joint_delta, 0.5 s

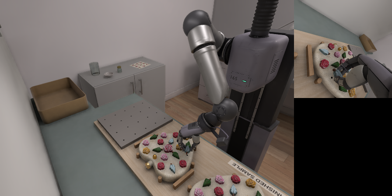R joints 124 -9 42 101 100 69 -31, 445 24 91, 0 0 -100, 58 -81 0, 12, tips 13 26 104, 19 52 106, 5 48 105, -9 36 47. Torso joints 836. Base. Camera 808 309 569, -49 -71 -51, -81 59 -5

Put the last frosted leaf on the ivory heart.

R477488487491486490516488t501511497i499491497m500496498r500500500 B500500500
